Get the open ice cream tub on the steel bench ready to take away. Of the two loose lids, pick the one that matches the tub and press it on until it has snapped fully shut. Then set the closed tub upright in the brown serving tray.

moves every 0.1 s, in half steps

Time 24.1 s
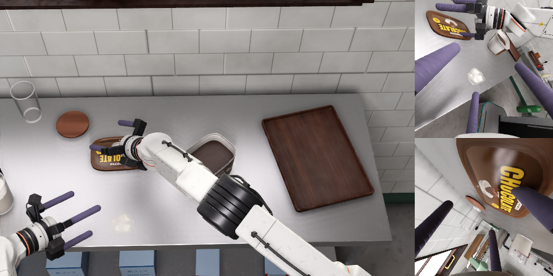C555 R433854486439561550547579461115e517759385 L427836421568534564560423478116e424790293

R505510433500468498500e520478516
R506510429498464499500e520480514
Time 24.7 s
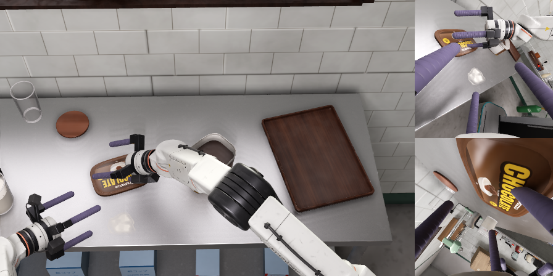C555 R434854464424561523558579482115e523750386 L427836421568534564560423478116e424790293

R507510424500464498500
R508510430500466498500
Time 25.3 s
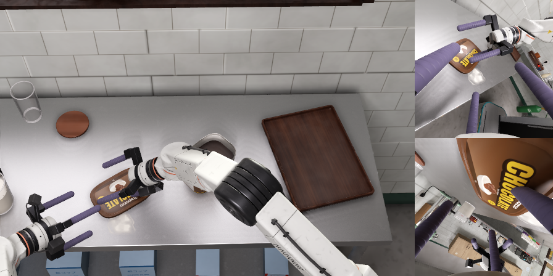C555 R436854448421562501562579500115e525747387 L427836421568534564560423478116e424790293

R503476493
R501470498
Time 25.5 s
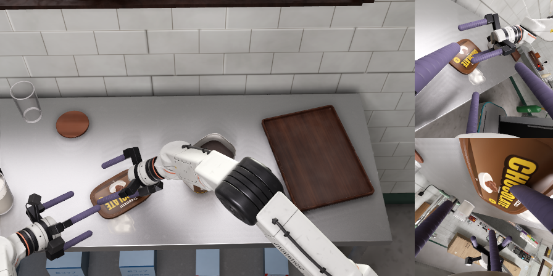C555 R435852447421562500562579500116e526745386 L427836422568534564560423478116e424790293

R501476498
R502486500
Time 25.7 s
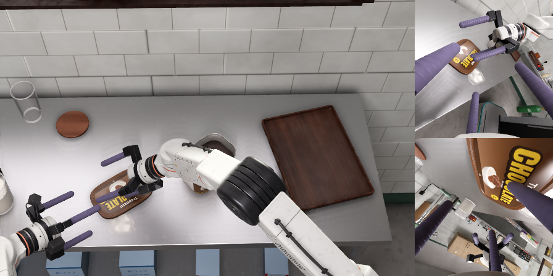C555 R436850447421562500562579500116e527744385 L427836421568534564560423478116e424790293

hold
hold
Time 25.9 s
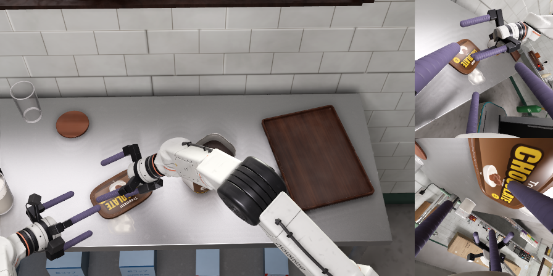C555 R436849447421562500562579500116e527743385 L427836421568534564560423478116e424790293

hold
hold
hold
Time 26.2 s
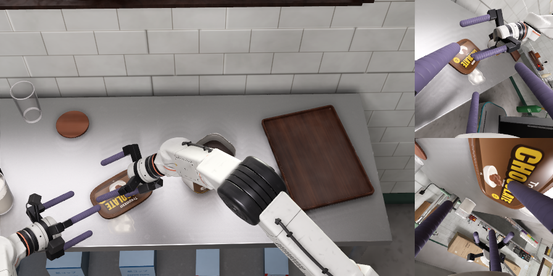C555 R436849447421562500562579500116e527743385 L427836422568534564560423478116e424790293

L501498498
R500496498
hold
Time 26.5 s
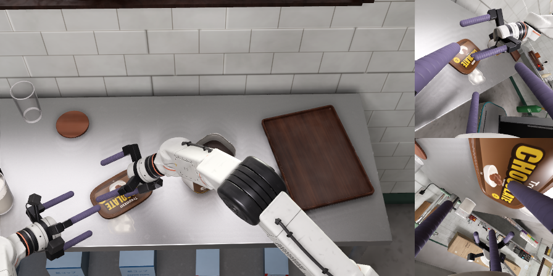C555 R435849447421562500562579500116e527743385 L427836422568534564560423478116e424790293

hold
hold
R506494507503496497500 L504500499
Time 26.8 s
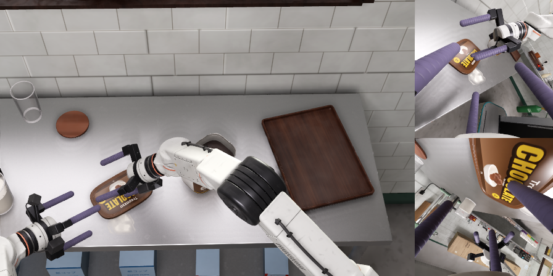C555 R435849447421562500562579500116e527743385 L427836421568534564560423478116e424790293

R511490514504492493500 L507502503502502500500
R518486525507488488500 L510506506500504500500
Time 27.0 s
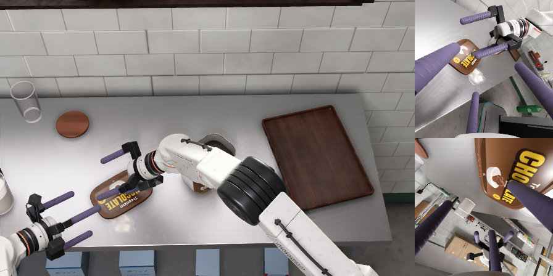C555 R436848449423564499564577503116e527744385 L427836422569534564559423477116e425791294

R523480536513482485500e490516502 L511510510500506500500
R528478543514478482500e488520503 L511512512500506500500
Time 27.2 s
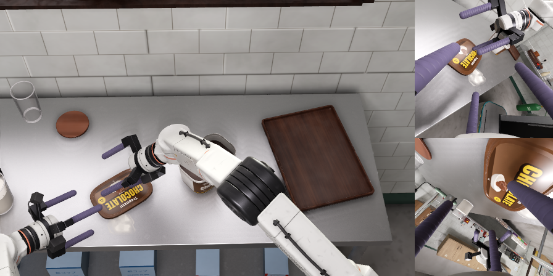C555 R439846453427568497568573512116e526744385 L428837423570534562559423476116e426792297

R530482542516478480500 L511512512500506500500
R528492543516478480500 L511510512500506500500
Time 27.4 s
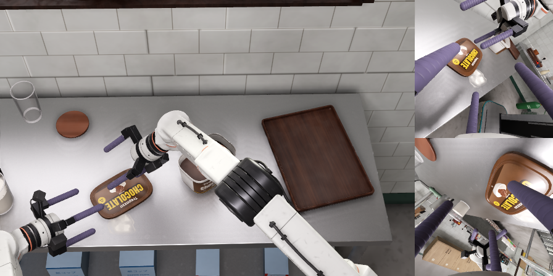C555 R442844458433574495572566522116e525746386 L429839425572534561558423474116e428794300

R528504543516478480500 L513512511500506500500
R531516544516478480500 L511510514500506502500
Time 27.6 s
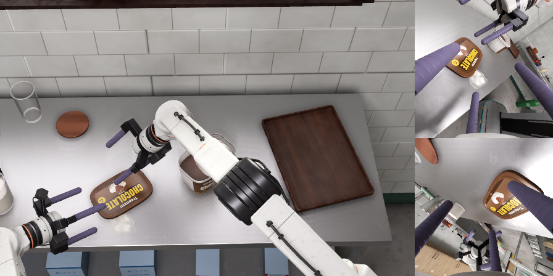C555 R445845463439579494574559532116e525749388 L430840426573534559557423473116e431797304

R531524544516478480500 L511512512500506500500
R526528539514482482500 L512514509500506500500
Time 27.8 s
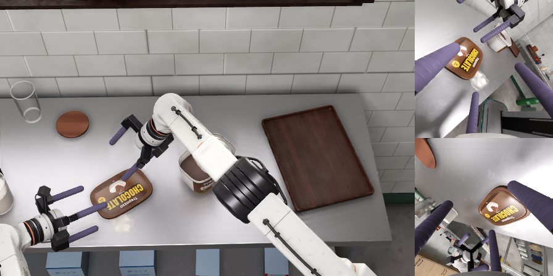C555 R448848468446584494575551542116e524753391 L431842428575534557557423471116e434799309

R519528528511486485500 L514518507
R509528514506490492500 L513520503500502500500
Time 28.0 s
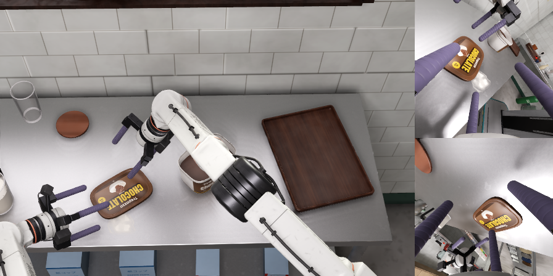C555 R450851472452588495575544548116e524757394 L432844430576534556557423471116e437802313

R500528502503496497500e488538509 L510524500
R497524497 L512522497
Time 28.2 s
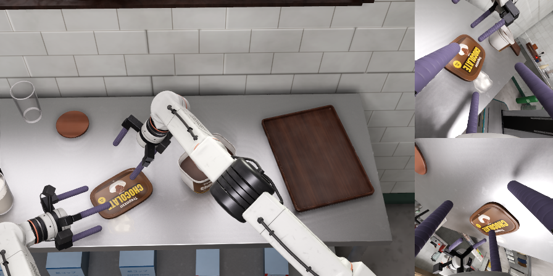C555 R450855472453588495575543550116e523760394 L432847430576534555556423470116e441805316

R497516495502500500500 L511516495
R496506493 L509506496
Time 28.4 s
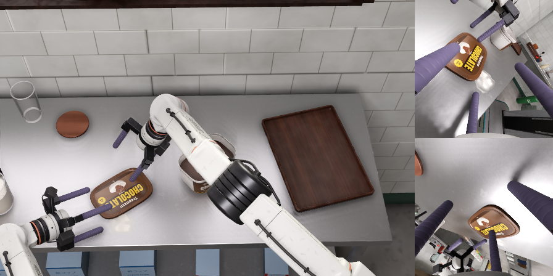C555 R450857472453588495575542551116e522762394 L433850431576534555556423470116e442807317

R496500493 L512500497
R494498493 L516500498
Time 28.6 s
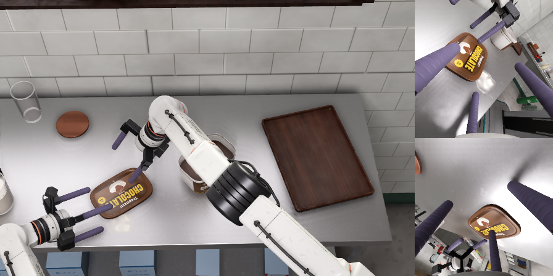C555 R449857472453588495575542551116e521762394 L433850431576534555556423470116e443808318

R492500494 L518500500
R494498493 L518498500
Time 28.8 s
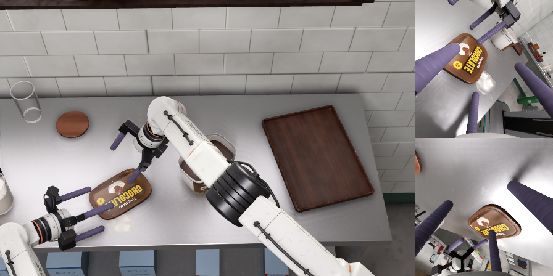C555 R448857471453588495575542551116e521762393 L434850432576535556557423471115e443807318

R497494495 L516494498
R497486495 L518486496
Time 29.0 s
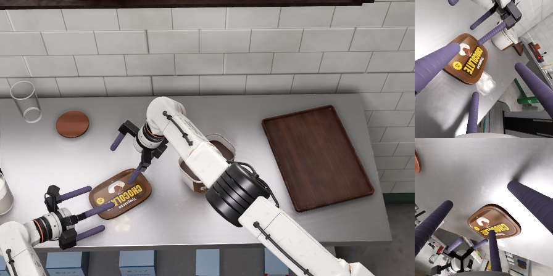C555 R448857471454589495575542551116e521762393 L434850432575535556557423471116e443807318

R497474495 L517474494
R499456494 L517452494
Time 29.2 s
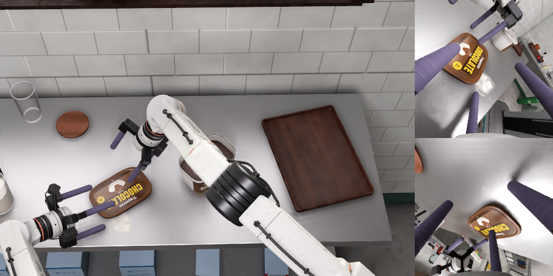C555 R448855471454589495575541551116e521760393 L434848432575536556557423472116e440804316

R501440494 L519436495
R505424497 L522420497
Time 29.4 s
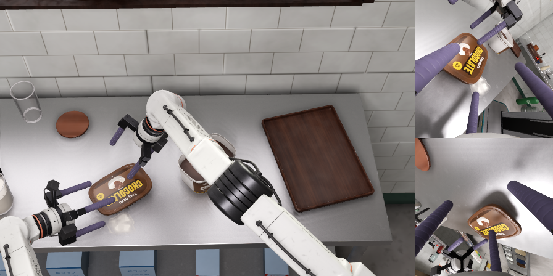C555 R449849471454589496575541552116e523757392 L435842432575536556557423472116e437799313

R508416498e512476497 L527412500
R515418501e512478499 L531414503
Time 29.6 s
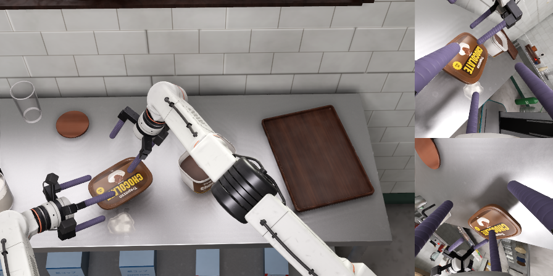C555 R450840472454589496575541552116e524753391 L436833432575536556558423472116e435793310

R521428501499500502500e517478504 L538424505503500497500
R534450506499498502500e521482510 L553446508
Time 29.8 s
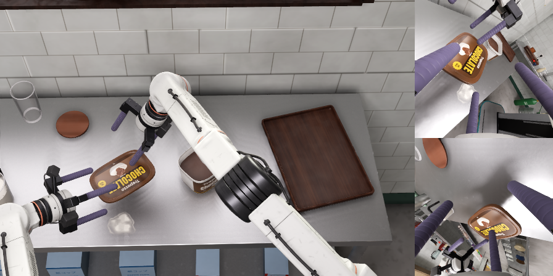C555 R453832472454589495575541552116e526749390 L439825433574536557558423472116e433787308

R548472511e520486516 L569470513501500498500
R557490515499498502500e523490519 L578486519501498498500
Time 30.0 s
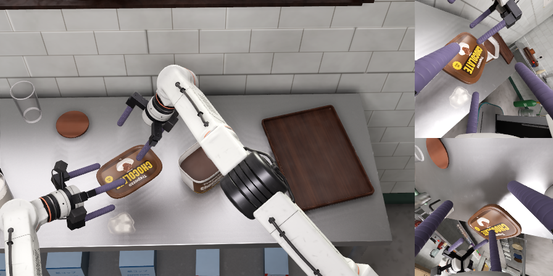C555 R458829474454589495574541553116e529746391 L446822434574536557558423473116e432783306

R563498516e521492522 L583494520503498497500
R565500516497498503500 L585498519503498497500
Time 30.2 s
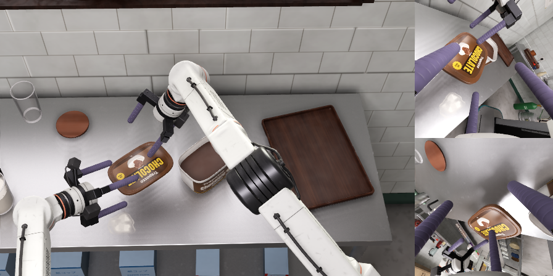C555 R466829476454589494573541554116e531744392 L454822437573536559559424474116e432781305

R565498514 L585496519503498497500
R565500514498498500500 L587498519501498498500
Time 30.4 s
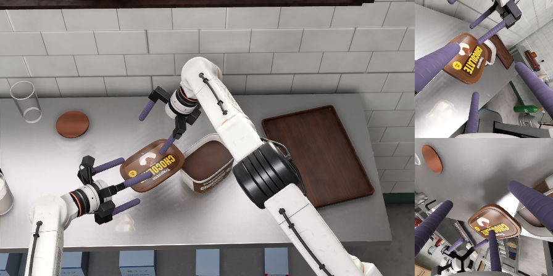C555 R473829479454589493572542555116e535742394 L462822439572536560559424475116e433779305

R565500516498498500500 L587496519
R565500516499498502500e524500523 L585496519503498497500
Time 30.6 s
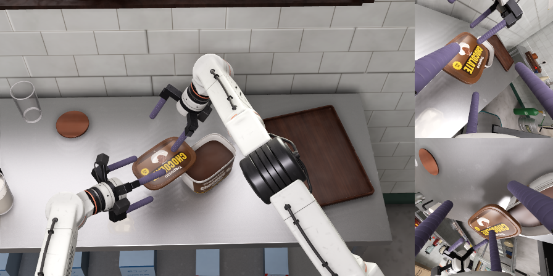C555 R481829481455589492571541557116e538741396 L470822441571536561560424476116e434777306

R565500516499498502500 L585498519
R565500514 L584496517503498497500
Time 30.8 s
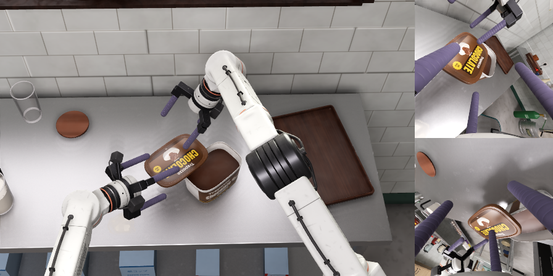C555 R489830483455589491570541558116e541740398 L479823443570536562560424477116e435776308

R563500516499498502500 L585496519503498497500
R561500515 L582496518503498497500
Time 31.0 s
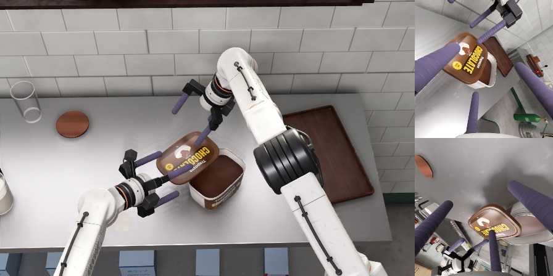C555 R496830486455589491569541559116e545740400 L487823445569536563561424477116e437774310

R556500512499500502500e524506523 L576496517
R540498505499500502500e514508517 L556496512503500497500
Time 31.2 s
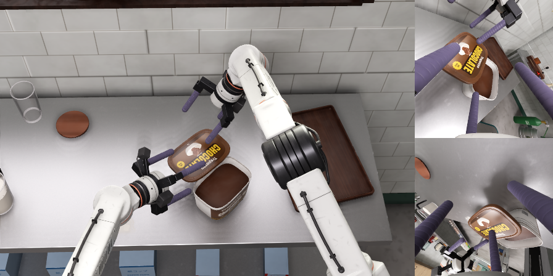C555 R503830488455589490568541560116e548739402 L494823448568536564561424478116e439773312

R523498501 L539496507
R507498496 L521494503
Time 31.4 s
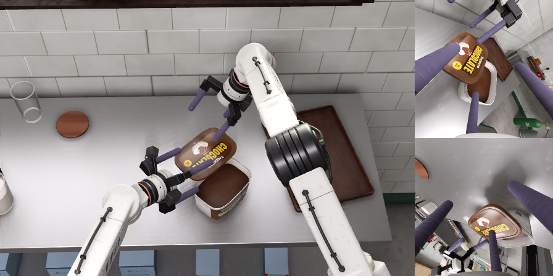C555 R507830489455589490568541561116e549739403 L498823449567536565561424479116e440773313

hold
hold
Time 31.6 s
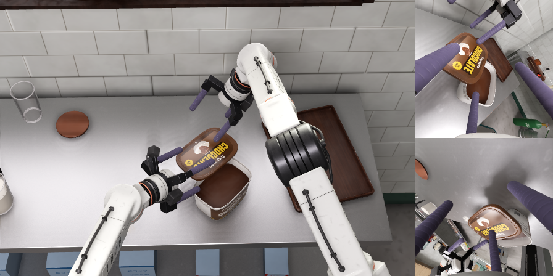C555 R507830489455589490568541561116e549739403 L498823449567536565561424479116e440773313

R499498486497502503500 L515496492503502497500
R503498477497500503500 L521496483503500497500
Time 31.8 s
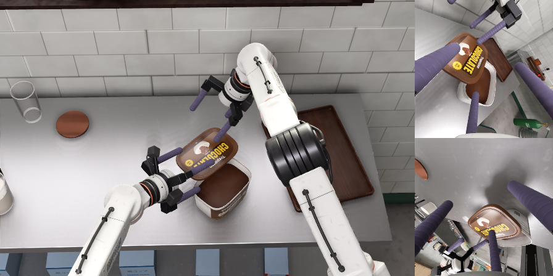C555 R507831489455589490568541561116e549739403 L499823448567536565561424479116e440773313

R508496463499500502500 L527494467
R513496450499498502500 L531492456503498497500
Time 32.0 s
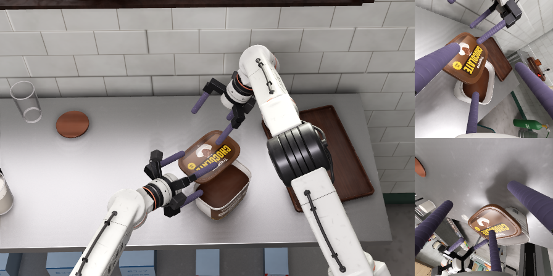C555 R509831486455589489567541561116e550737401 L501824445566536566561424479116e438772310

R515496443499498502500 L536492451
R517498443498498500500e496478472 L539494448501498498500
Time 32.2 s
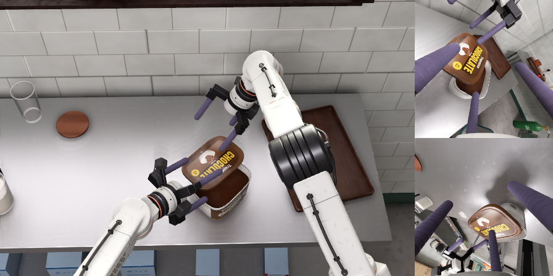C555 R511830480455589489566541563116e550733397 L504823439565536567562424481116e436770306

R518498444496498501500e494480475 L538496450501498498500
R517498449497498503500e499482478 L535496455503500497500
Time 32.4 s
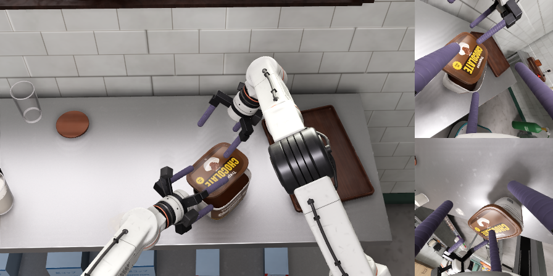C555 R514830475456589488565541564116e549730394 L507823434563536568562424483116e434768303

R511498458 L527496467503500497500
R503500470496500501500 L520494479
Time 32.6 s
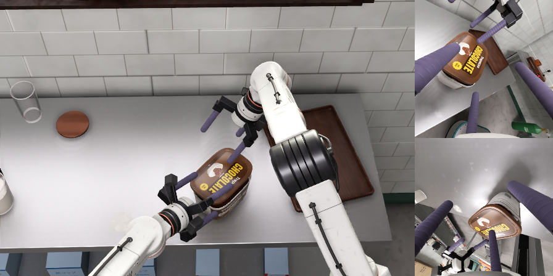C555 R516830471456589487564541565116e549728391 L510823430563536569563424483116e433768300

R500498484 L514492491
L508494498
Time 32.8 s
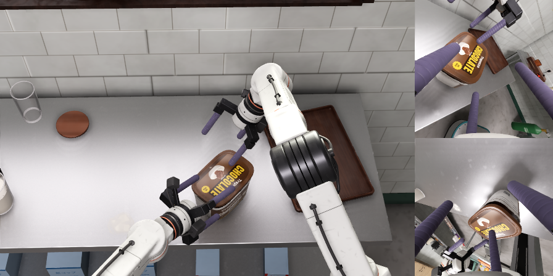C555 R516830470456589487564541565116e550727390 L511823428562536569563424483116e432767300

hold
hold
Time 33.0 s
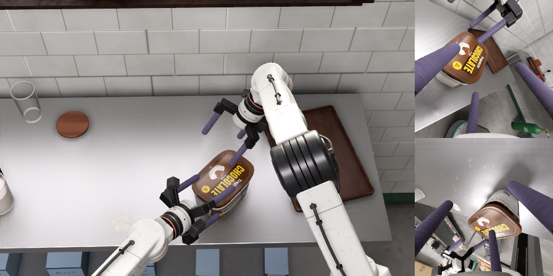C555 R516830470456589486564541565116e550727391 L511823429563536569562424483116e432767300

R494498491
hold
R494502491 L506498499
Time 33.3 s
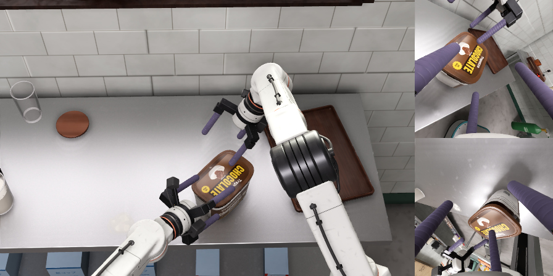C555 R516830470456589486564541565116e550727391 L511823428563536569562424483116e432767300

R494506493 L506502501
R494512493 L506506501
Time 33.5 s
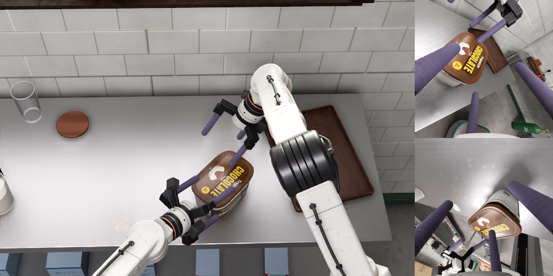C555 R516831470457589486564541565116e549728391 L511824428563536569562424483116e432768300

R494516491499504502500 L504510499
R496516491 L504512499
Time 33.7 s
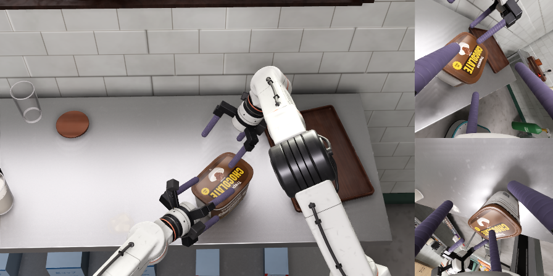C555 R516833469457589487564541565116e549728391 L510826428563536569562424483116e432769300

R496512491 L506510499
R494510493 L506506501503504497500
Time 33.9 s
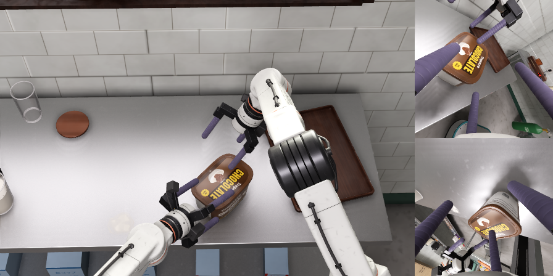C555 R516835469456589487564541565116e549729392 L510828428563536569562424483116e431771300

R494510493 L506504501
R494508493 L506502501
